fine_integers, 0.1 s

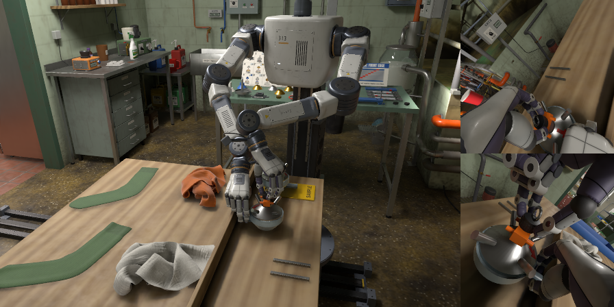R 677 73 23, 14 11 -98, 91 37 18, 13, tips 15 32 124, 23 60 125, 6 60 125, -11 43 56, -22 42 51. L 654 139 118, 0 0 -100, -33 -94 0, 21, tips 16 -27 124, 24 -62 125, 6 -63 125, -10 -41 64, -21 -39 57. Base. Camera 1494 517 662, -78 -47 -41, -51 86 -2
67690,7337,2323,17098,25547,2708,1295,1504,3190,12437,2337,5988,12536,639,5982,12463,-1061,4262,5613,-2187,4163,5120,65418,13947,11840,30951,-5316,22,2059,1613,-2733,12412,2388,-6243,12482,604,-6342,12509,-978,-4070,6352,-2089,-3887,5681,0,0,0

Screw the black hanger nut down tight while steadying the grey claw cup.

67690,7362,2283,17080,25568,2701,9,1520,4792,11938,2206,4975,12200,569,5319,12212,-1079,4289,5582,-2116,4102,5169,65409,13957,11847,28796,-12515,26,563,1609,-4241,11956,2288,-5696,12283,604,-5647,12205,-981,-4076,6150,-1997,-3987,5414,-6,0,-2
